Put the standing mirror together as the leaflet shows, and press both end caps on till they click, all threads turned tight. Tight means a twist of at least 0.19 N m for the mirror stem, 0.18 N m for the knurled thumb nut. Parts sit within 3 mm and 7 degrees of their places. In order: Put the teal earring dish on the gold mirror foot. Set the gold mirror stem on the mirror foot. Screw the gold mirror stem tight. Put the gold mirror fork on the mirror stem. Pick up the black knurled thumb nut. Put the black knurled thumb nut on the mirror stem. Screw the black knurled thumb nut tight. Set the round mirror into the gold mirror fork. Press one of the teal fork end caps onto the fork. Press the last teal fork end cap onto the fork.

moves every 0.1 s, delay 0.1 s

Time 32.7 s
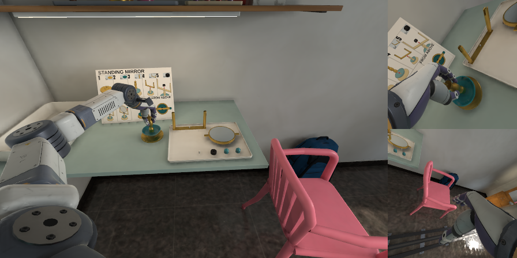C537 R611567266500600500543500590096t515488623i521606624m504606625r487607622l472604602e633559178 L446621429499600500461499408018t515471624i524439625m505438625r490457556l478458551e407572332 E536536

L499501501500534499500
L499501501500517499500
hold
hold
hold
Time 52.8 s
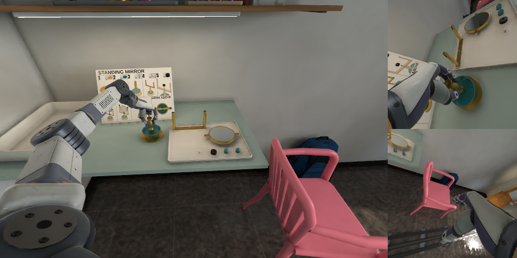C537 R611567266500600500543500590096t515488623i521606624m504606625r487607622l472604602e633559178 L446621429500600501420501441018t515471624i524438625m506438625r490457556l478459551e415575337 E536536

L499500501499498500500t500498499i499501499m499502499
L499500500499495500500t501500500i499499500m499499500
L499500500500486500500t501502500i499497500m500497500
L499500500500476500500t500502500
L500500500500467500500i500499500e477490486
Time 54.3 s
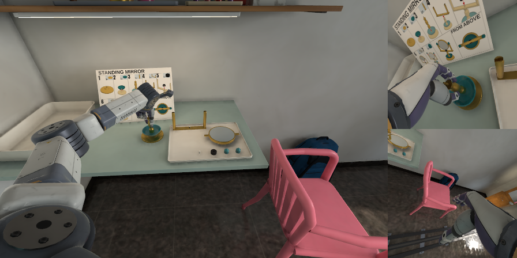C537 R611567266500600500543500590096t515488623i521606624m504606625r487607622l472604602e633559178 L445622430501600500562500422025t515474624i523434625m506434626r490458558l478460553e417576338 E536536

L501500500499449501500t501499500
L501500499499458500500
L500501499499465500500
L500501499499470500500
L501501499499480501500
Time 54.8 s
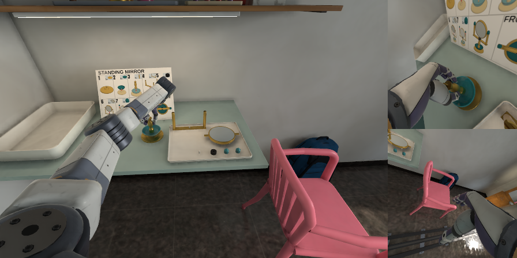C537 R611567266500600500543500590096t515488623i521606624m504606625r487607622l472604602e633559178 L445621430501600501600499490026t515474625i523434625m506434626r490458559l478460553e444576348 E536536

hold
Lr500500501l500500501
Lr500500502l500500502
Lr500502503l500500502
Lt499499500i500504500m500505500r500501506l501501505
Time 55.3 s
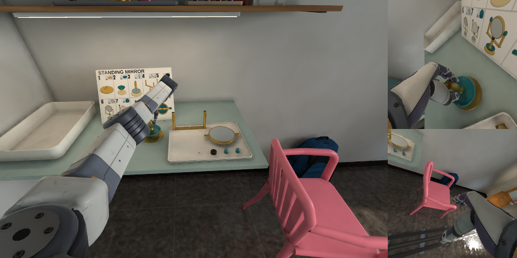C537 R611567266500600500543500590096t515488623i521606624m504606625r487607622l472604602e633559178 L445622430500600500600500508025t516474624i523434625m506434626r490458560l478460554e454572350 E536536

hold
L500500499500501499500i500505500m500506500
L500499499500502499500i500505500m500501499
L500500499500504500500t500498500i500501500m500502499
L501500500500507500500t500493498i500501499m500503498r500500499
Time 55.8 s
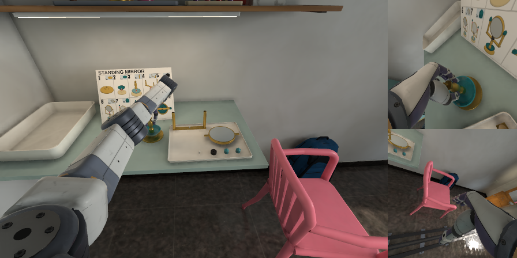C537 R611567266500600500543500590096t515488623i521606624m504606625r487607622l472604602e633559178 L445621429500600500600499507021t515474625i524438626m506438626r490460566l479461559e452573349 E536536

L501500500500515500500t501490498i499503499m500504499r500500497l500500497e472507495
L500500500500527500500i499504499l501500497
L499500500500541500500i499505498m500505498r500500497
L499500500500554499500t500491498i499506498m500506498r500500497l501499498
L500500500500561499500t500490497l500500498
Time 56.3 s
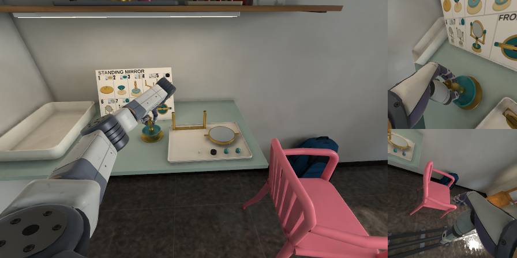C537 R611567266500600500543500590096t515488623i521606624m504606625r487607622l472604602e633559178 L445622429500600500596500471018t516471624i524438625m506438625r490460563l479461556e436577346 E536536

L500500500500564499500t500488497r500500497l500500498e438487472
L500500500500562499500t499489497l500500498
L500500499500558499500i499506498r500499497l500499498
L500500500501555499500
L500500500501550499500
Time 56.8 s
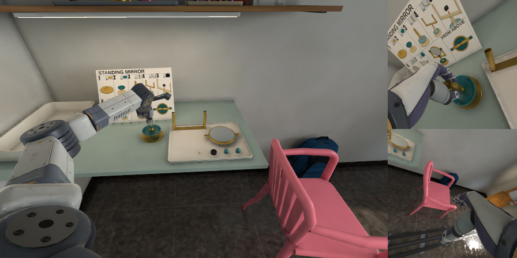C537 R611567266500600500543500590096t515488623i521606624m504606625r487607622l472604602e633559178 L445622429500600499524499403018t516470624i524437625m506438626r490460559l479460553e410573333 E536536

L500500500501545499500i499507498m500507497r500499498l500499498
L500500500500543499500
L500500500500543499500
L499500500500543499500r500498499
L499500500500539499500
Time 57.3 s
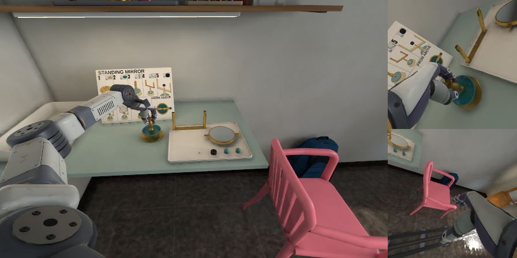C537 R611567266500600500543500590096t515488623i521606624m504606625r487607622l472604602e633559178 L445622429500600500447499415018t516470624i524437625m506438625r490458556l478458551e408572332 E536536

L500499500500525499500
hold
hold
hold
Lt499491497m500506498
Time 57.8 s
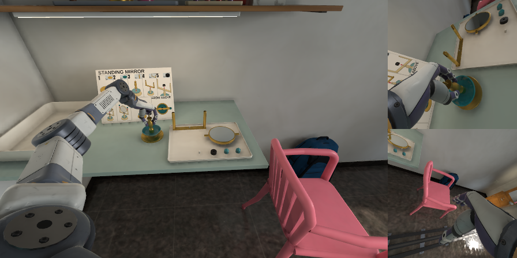C537 R611567266500600500543500590096t515488623i521606624m504606625r487607622l472604602e633559178 L445622429501600500420500440018t516471624i524437625m506438625r490457556l478458551e416575337 E536536

L500500499500498500500t499495499i500503499m500503499
L500500499500495500500t500501500i500499500m500499500
L499499500500485500500t500502500i500497500m500497500
L499500500500475501500t500502500i500497500
L500500499500467500500
L501500499500462500500
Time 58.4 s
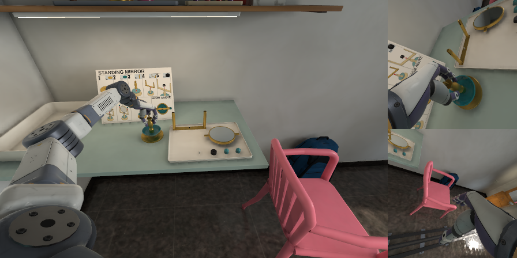C537 R611567266500600500543500590096t515488623i521606624m504606625r487607622l472604602e633559178 L445622429500600500433500426023t515473624i524435625m506436625r490457556l478458551e411574334 E536536

L500500500500459500500
L501500501500458500500
L501500500500457499500
L501500500500452500500m500498500r500502504l500501503
L500499501500447500500
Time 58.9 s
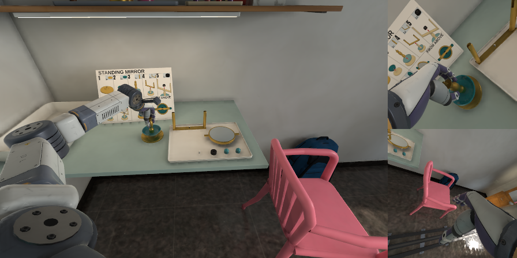C537 R611567266500600500543500590096t515488623i521606624m504606625r487607622l472604602e633559178 L445622429500600499488499401024t515473624i524434625m506435625r490457556l478458551e406572331 E536536

L501500501500444500500r500501504l501501503
L500500501500443500500i500499500r500501504l501501504
L501501500499443501500r500501505l501501504
L501500500499443501500r500501503e560503525
L502500499499450501500
